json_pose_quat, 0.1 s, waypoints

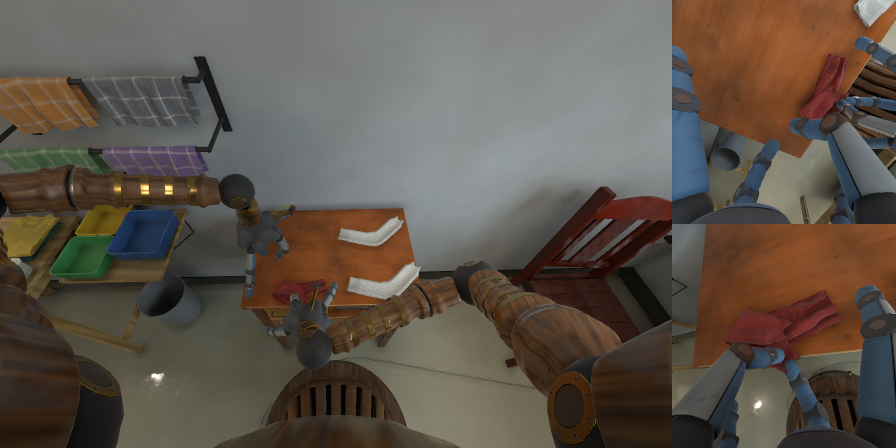R 380 108 2, 58 22 -78, -62 -50 -61, 3, tips 0 -13 176, 126 0 172, -1 10 177, -127 0 172. L 512 202 128, -2 -8 -100, -27 -96 8, 28, tips 0 24 179, 146 0 157, 0 -24 179, -144 0 160. Base. Head 0 54. Camera 100 -7 861, 58 0 -81, 0 -100 0
{"right": {"position": [0.380, 0.108, 0.002], "rotation": [0.249, -0.837, 0.435, -0.220], "gripper": 0.003, "thumb": [0.000, -0.013, 0.176], "index": [0.126, 0.000, 0.172], "middle": [-0.001, 0.010, 0.177], "ring": [-0.127, 0.000, 0.172]}, "left": {"position": [0.512, 0.202, 0.128], "rotation": [0.042, 0.990, -0.138, -0.004], "gripper": 0.028, "thumb": [0.000, 0.024, 0.179], "index": [0.146, 0.000, 0.157], "middle": [0.000, -0.024, 0.179], "ring": [-0.144, 0.000, 0.160]}, "base": [0.000, 0.000, 0.000], "head": [-0.002, 0.951]}

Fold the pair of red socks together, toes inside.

{"right": {"position": [0.382, 0.108, 0.004], "rotation": [0.250, -0.836, 0.435, -0.221], "gripper": 0.000, "index": [0.130, 0.000, 0.170], "middle": [0.000, 0.006, 0.175], "ring": [-0.130, 0.000, 0.169]}, "left": {"position": [0.512, 0.202, 0.127], "rotation": [0.041, 0.990, -0.137, -0.004], "ring": [-0.146, 0.000, 0.157]}}
